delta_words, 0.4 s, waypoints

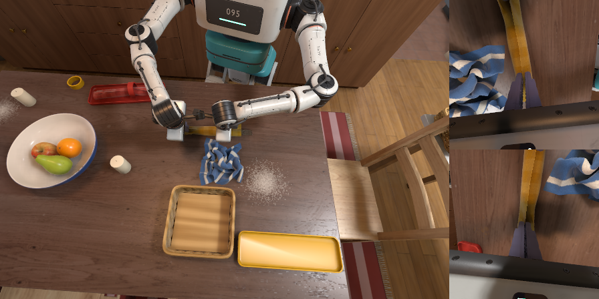R -144 715 429, 2 93 37, -5 37 -93, 2. L 12 716 424, 2 93 35, 5 -35 93, 6. Base. Camera 754, 2 90 43, 100 -2 0

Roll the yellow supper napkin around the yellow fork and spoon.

R right 0 tipnear 1 open 1 L down 1 near 10 tipnear 5 open 10
